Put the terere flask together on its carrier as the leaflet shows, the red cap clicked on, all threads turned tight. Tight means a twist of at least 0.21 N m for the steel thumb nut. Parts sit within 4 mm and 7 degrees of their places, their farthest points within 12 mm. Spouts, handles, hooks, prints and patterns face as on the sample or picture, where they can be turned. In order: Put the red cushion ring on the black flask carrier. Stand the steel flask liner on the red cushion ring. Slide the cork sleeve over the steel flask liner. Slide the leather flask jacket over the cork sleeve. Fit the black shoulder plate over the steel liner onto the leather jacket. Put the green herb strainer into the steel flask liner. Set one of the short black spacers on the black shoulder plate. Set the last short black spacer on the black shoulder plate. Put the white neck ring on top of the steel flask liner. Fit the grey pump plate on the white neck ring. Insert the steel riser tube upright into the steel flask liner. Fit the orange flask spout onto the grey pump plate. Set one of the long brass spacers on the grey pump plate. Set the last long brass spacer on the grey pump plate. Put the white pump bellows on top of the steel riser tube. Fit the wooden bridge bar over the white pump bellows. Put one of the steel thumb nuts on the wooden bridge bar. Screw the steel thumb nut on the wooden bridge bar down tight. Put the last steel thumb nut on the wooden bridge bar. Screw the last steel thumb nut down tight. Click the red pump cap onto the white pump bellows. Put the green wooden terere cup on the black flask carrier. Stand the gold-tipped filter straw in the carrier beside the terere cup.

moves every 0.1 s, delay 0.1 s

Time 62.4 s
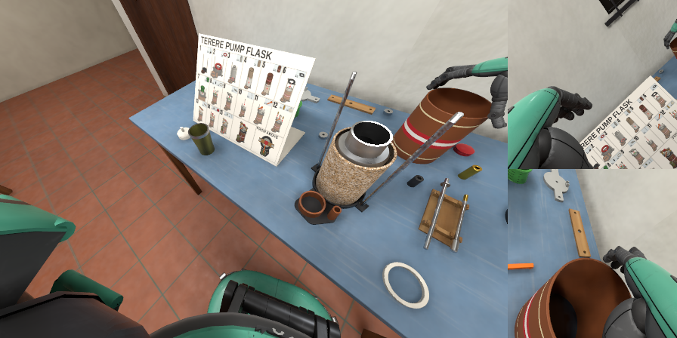C554 R621574341500600499477501597096t515463606i521630607m504630608r487631604l470624585e618531236 L439496339528594521424535445096t515512623i521394624m504394625r487393622l472396602e387533286 E519541

hold
hold
Rt500503502i500496503m500497502r500497503l501497504
Rt500505505i500494505m500495505r500495505l502495506
Ri500494505m500495505r500495504l501495505
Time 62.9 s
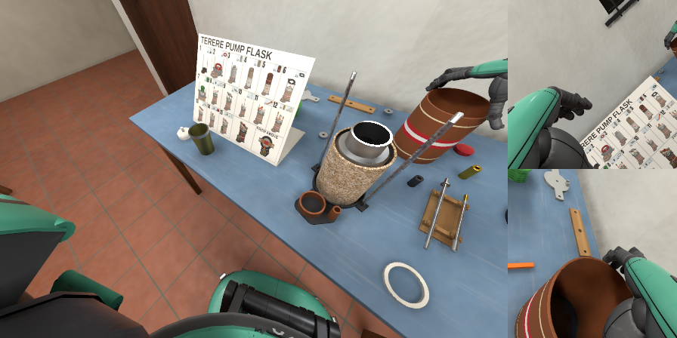C554 R621575341500600499477501597096t515465607i521628609m504629609r487629606l471621588e618531236 L439496339528594521424535445096t515512623i521394624m504394625r487393622l472396602e387534286 E519541

Rt500503503i500495504m500495504r500495504l501495505
Rt500503502i500501499m500494504r500495504l500496504
Rt500503502m500494504r500495504l500496504
Rt500503502m500495504r500495504l500495504
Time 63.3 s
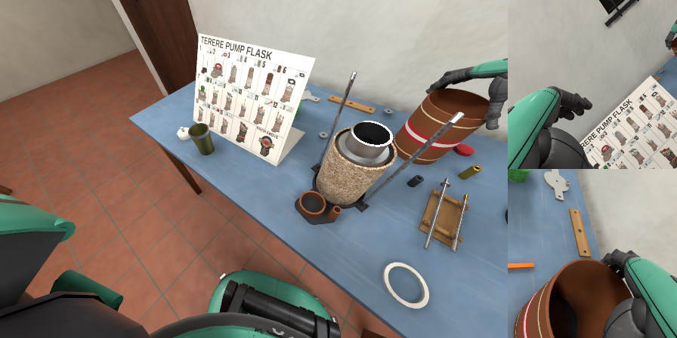C554 R621575341500600499477501597096t515470612i521625612m504622615r487623612l471615594e618531236 L439496339528594521424535445096t515512623i521394624m504394625r487393622l472396602e387534286 E519541

Rt500503502m500500499r500495504l500495504
Rt500501501i500499500m500499500r500497502l500499501
Rt500503502i499496502m500497501l500503497
Rt500510505i499493504m500494502
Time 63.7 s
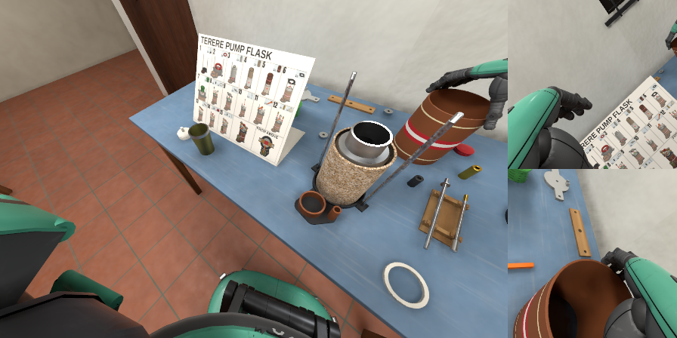C554 R621575341500600499477501597096t515472614i521625610m504621616r488618615l471611597e618531236 L439496339528594521424535445096t515512623i521394624m504394625r487393622l472396602e387533286 E519541

Rt500515507i499492505m500493503
Ri500494503
Rt500515506i500492504m500490504r500497502l500501500
R500498500r500497501
R500490500t500514505m500489504r500496502l500499500
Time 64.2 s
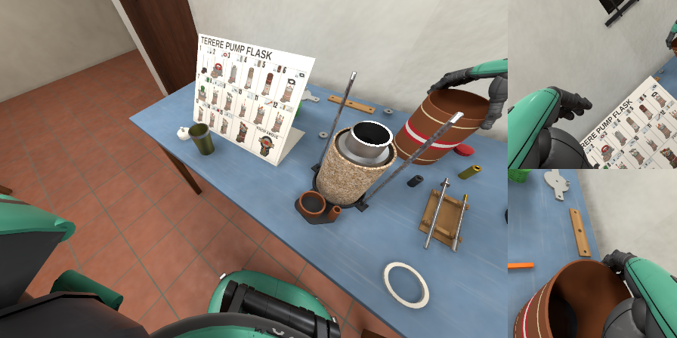C554 R621574341500600499477501597096t515477617i521620614m504620618r487617616l472612597e618531236 L439496339528594521424535445096t515512623i521394624m504394625r487393622l472396602e387534286 E519541

R500481500
R499475500
R499475499e498489501
R500484499e499491501
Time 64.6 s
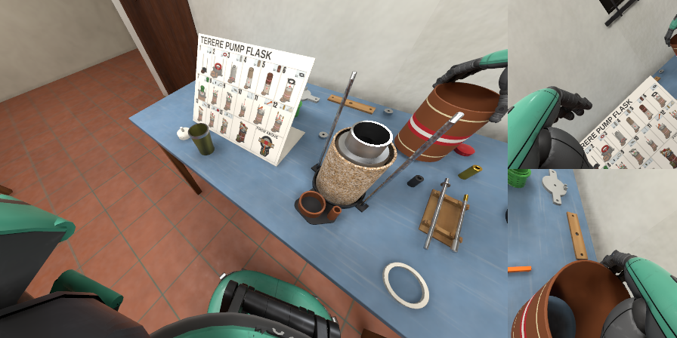C554 R620568341500600499477501597096t516477617i521619615m504618619r487615617l472611597e618529236 L439496339528594521424535445096t515512623i521394624m504394625r487393622l472396602e387533286 E519541

R500492500
Rt498514504m500491502r501497501
hold
hold
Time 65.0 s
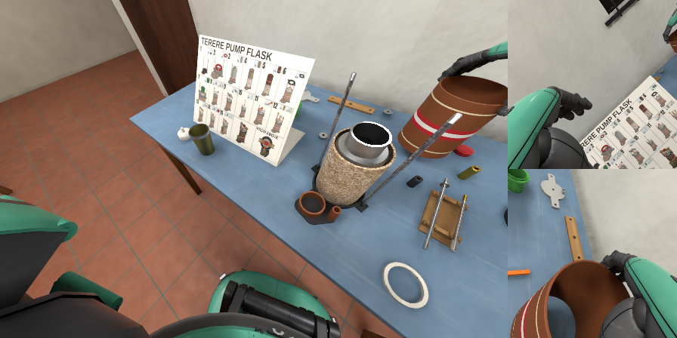C554 R621565341500600499477501597096t516478617i521619615m504618619r487615617l472611597e617527237 L439496339528594521424535445096t515512623i521394624m504394625r487393622l472396602e387534286 E519541

hold
Rt498511504i499492504r501496502
hold
R500499499
hold
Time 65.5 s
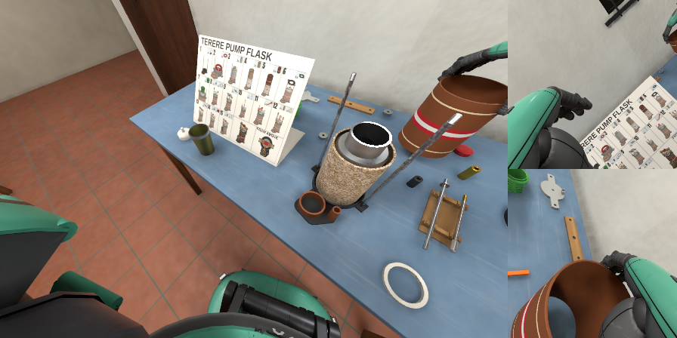C554 R621565342500600499477501597096t516479617i521619615m504618619r487615617l472611597e617527237 L439496339528594521424535445096t515512623i521394624m504394625r487393622l472396602e387534286 E519541

Rt498512504i500493503m501491502r501495502
hold
R497494501500497500500
R492486502500493500500
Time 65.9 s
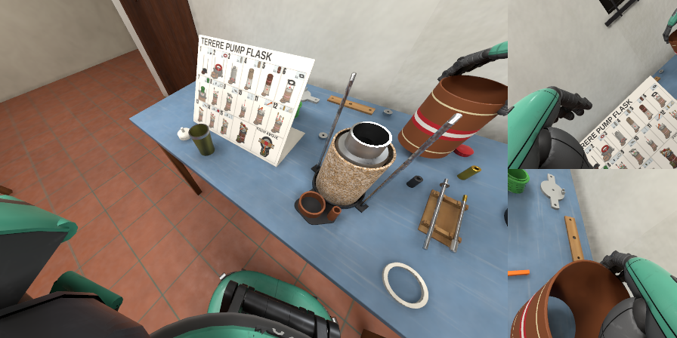C554 R621565341500600499477501597096t516479617i521619615m504618619r487615617l472611597e617527236 L439496339528594521424535445096t515512623i521394624m504394625r487393622l472396602e387534286 E519541

R484473504501487500500
R476461506501480500500
R470453506500475500500
R466449504500473500500
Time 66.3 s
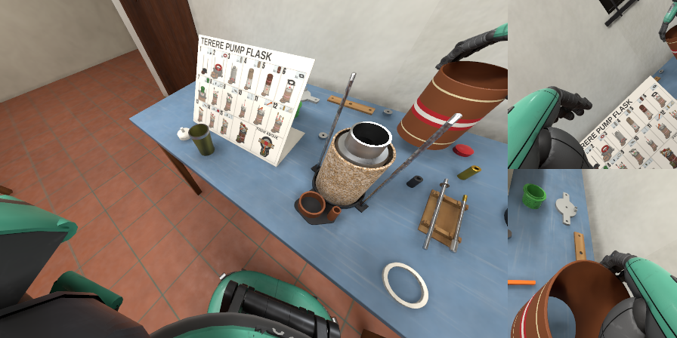C554 R615555343500600500460500592096t515479617i521619615m504618619r488615617l472611597e615525242 L439496339528594521424535445096t515512623i521394624m504394625r487393622l472396602e387534286 E519541

R464450500500473501500
R463451495500474501500e475475524
R462452490500475501500e476474517
R461453485500476500500
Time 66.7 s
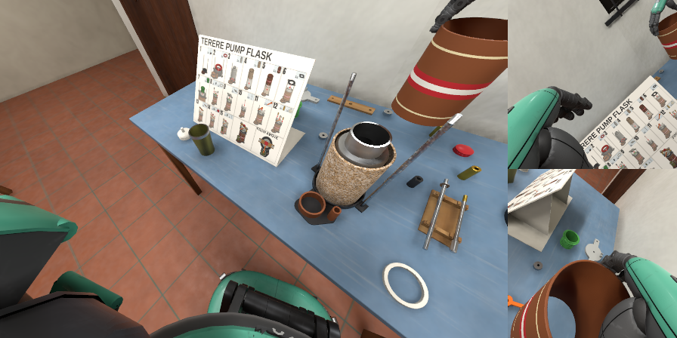C554 R600534344500600500428500569096t515479617i521619615m504618619r488615617l472611597e605516253 L439496339528594521424535445096t515512623i521394624m504394625r487393622l472396602e387534286 E519541

R461457480500477500500
R461459476500479500500
R461462472500480501500
R460464469500481501500t498511504i499493503r501494502
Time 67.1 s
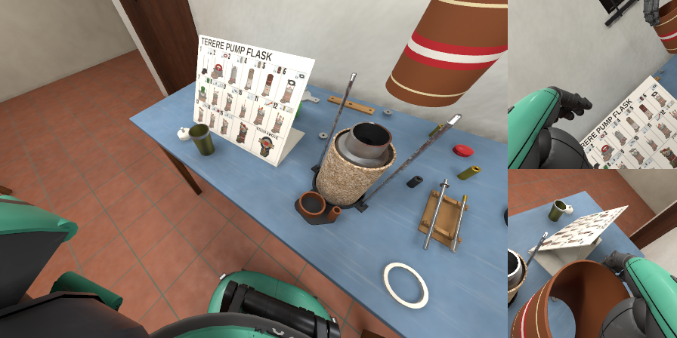C554 R584516336500600501409500541096t515479617i521619615m504618619r488615617l472611597e598507257 L439496339528594521424535445096t515512623i521394624m504394625r487393622l472396602e387534286 E519541

R460465467500482501500e496487497
R461466467499483500500e493486498
R461467467499483500500e491488499
R461469467499483501500e490488501
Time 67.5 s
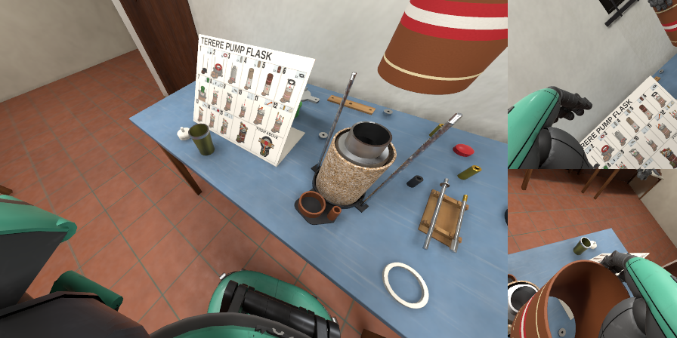C554 R567501323499600501401499515096t515478617i521619615m504618619r488615617l472611597e596502256 L439496339528594521424535445096t515512623i521394624m504394625r487393622l472396602e387534286 E519541

R469482473499487501500e496494499
R481502484499492500500
R493511493
R499508498
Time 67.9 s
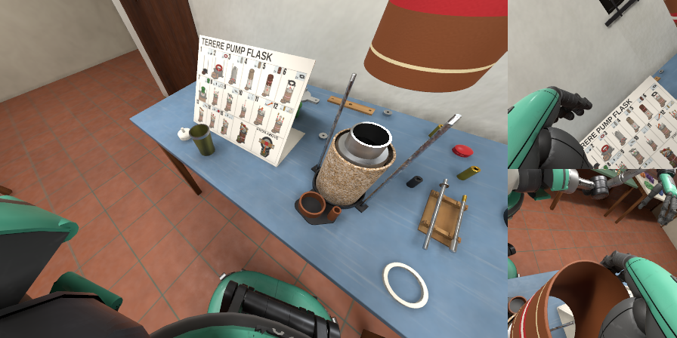C554 R554494312499600500400499495096t515478617i521619615m504618619r488615617l472611597e595500257 L439497339528594521424535445096t515512623i521394624m504394625r487393622l472396602e387534286 E519541

R500502499500500501500
hold
hold
R500508500
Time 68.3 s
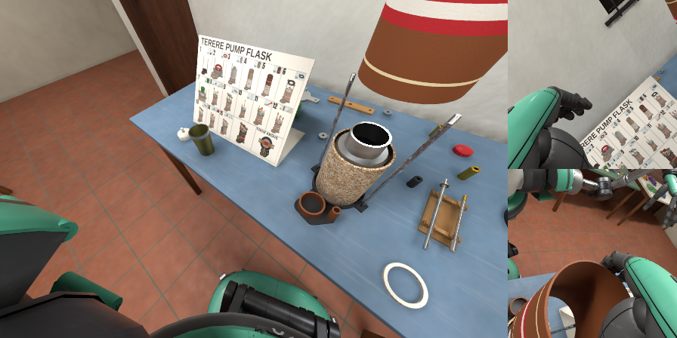C554 R553497312499600500400499494096t515478617i521619615m504618619r488615617l472611597e596501256 L439496339528594521424535445096t515512623i521394624m504394625r487393622l472396602e387534286 E519541

R500519501
R501530500
R500535500
R500539499t499510503i498493503e517520492
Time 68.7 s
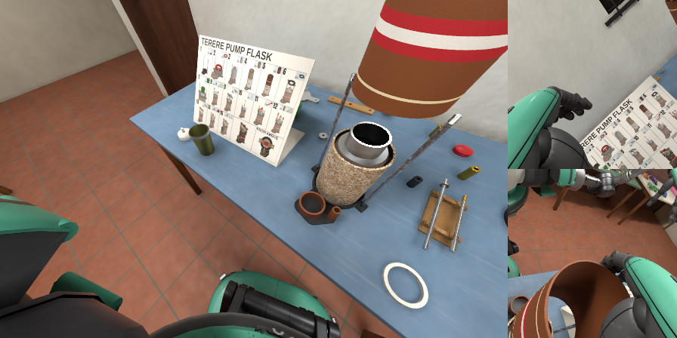C554 R553504312499600500400499494096t515478617i521619615m504618619r488615617l472611597e600506255 L439497339528594521424535445096t515512623i521394624m504394625r487393622l472396602e387534286 E519541

R499539499
R499536499
R499531500
R500521500
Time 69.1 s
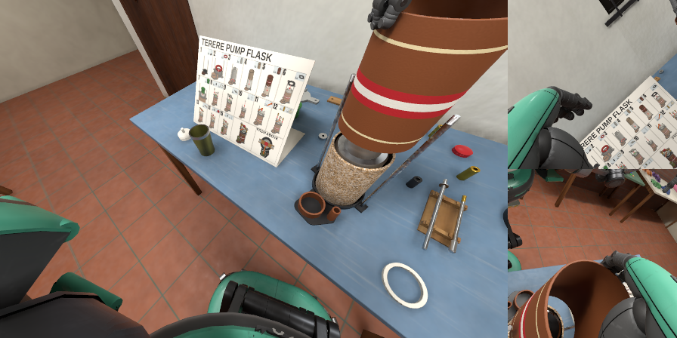C554 R553521312499600500400499494096t517479617i520619615m504618619r487615617l472611597e606516252 L439497339528594521424535445096t515512623i521394624m504394625r487393622l472396602e387534286 E519541

R500513499
R500509499t496509503i499493503m500490502r501494502
R500508499
R500505500
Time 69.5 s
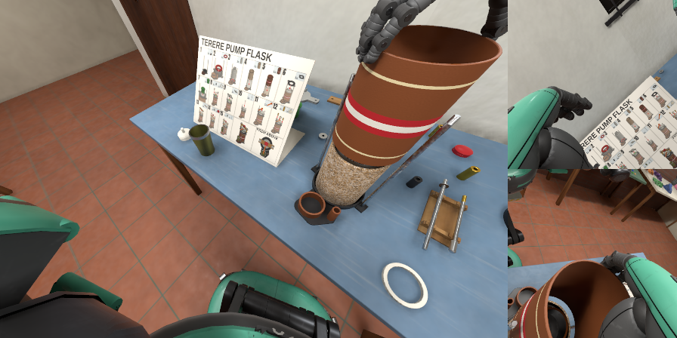C554 R553528312498600500400498494096t516479617i520619615m504618619r487615617l472611597e608520251 L439497339528594521424535445096t515512623i521394624m504394625r487393622l472396602e387534286 E519541

hold
hold
hold
R500503499
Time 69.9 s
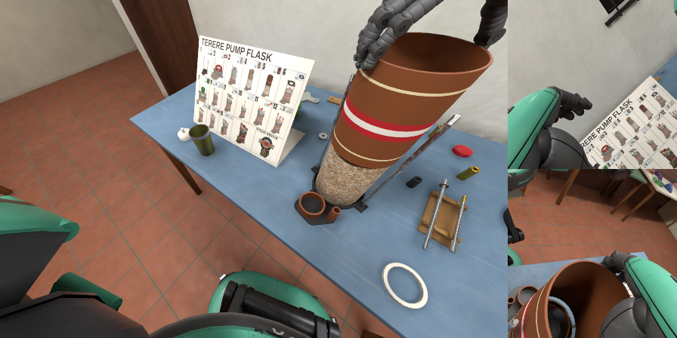C554 R553530312498600500400498494096t516479617i520619615m504618619r487615617l472611597e609521250 L439497339528594521424535445096t515512623i521394624m504394625r487393622l472396602e387534286 E519541

R501508499
R501509500e503502497
R500507500e502500498
hold
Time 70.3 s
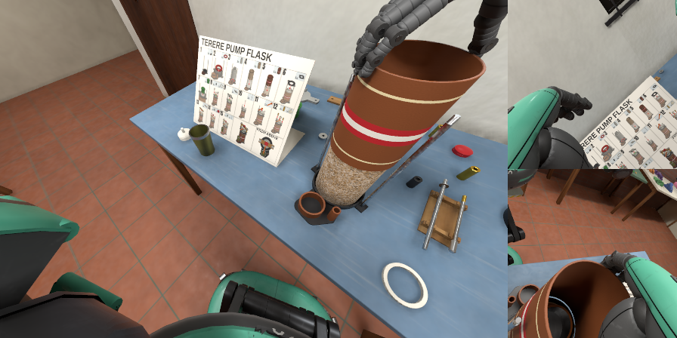C554 R553533312498600500400498494096t516479617i520619615m504618619r487615617l472611597e609521250 L439497339528594521424535445096t515512623i521394624m504394625r487393622l472396602e387534286 E519541

R500501499
Rt495509503i500493503r502493502
R500500500
R500501500
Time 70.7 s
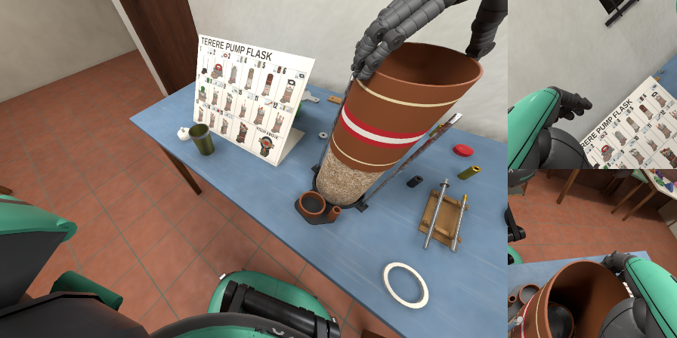C554 R553533311498600500400498494096t515479617i521619615m504618619r487614617l472611597e610521249 L439496339528594521424535445096t515512623i521394624m504394625r487393622l472396602e387534286 E519541

R500509500
R500518500
R500527500
R500533500
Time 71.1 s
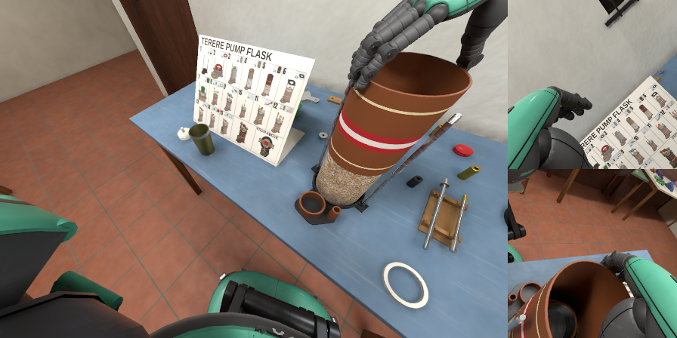C554 R553538311498600500400498494096t515479617i521619615m504618619r488615617l472611597e610523249 L439496339528594521424535445096t515512623i521394624m504394625r487393622l472396602e387534286 E519541

R500536500
R500536499t497509503i499493503r501494502e506513492
R500536499e505512492
R500535499e504513493
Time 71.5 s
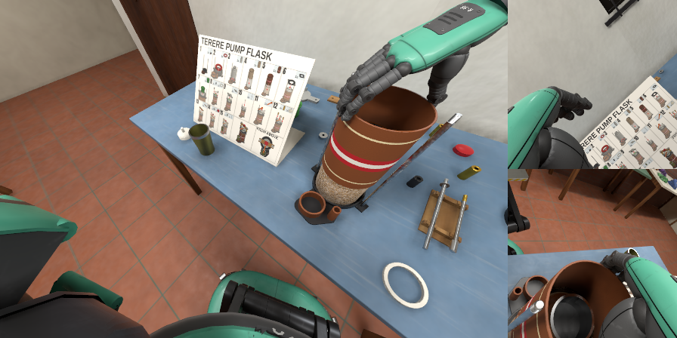C554 R553552311498600500400498494096t514479617i521619615m504618619r488615617l472611597e613529246 L439496339528594521424535445096t515512623i521394624m504394625r487393622l472396602e387534286 E519541

R500534499t499508503m501490503e504513494
R500533499e503512495
R500528500
R500521500
